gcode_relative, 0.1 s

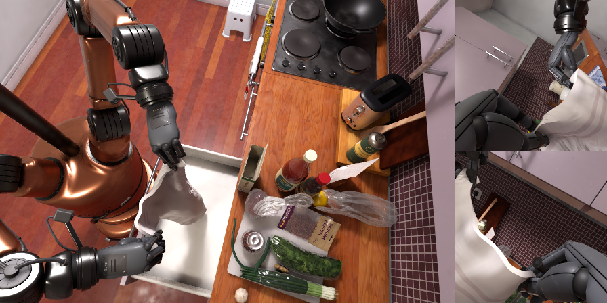R 471 182 1300, -11 50 -86, 57 74 36, 0, tips 13 40 104, 23 41 105, 4 39 106, -11 38 102. L 373 279 1369, 47 2 -88, -85 29 -44, 0, tips 13 -33 105, 14 -46 106, 5 -38 53, -9 -36 47. Camera 549 261 1833, -29 24 -93, 52 85 6

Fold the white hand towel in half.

T1 G91 G1 X5.3 Y1.2 Z5.1 A0.1 B-2.1 C-0.7 S0.0
T2 G91 G1 X3.0 Y3.3 Z-1.4 A-0.5 B-1.2 C3.9 S0.0
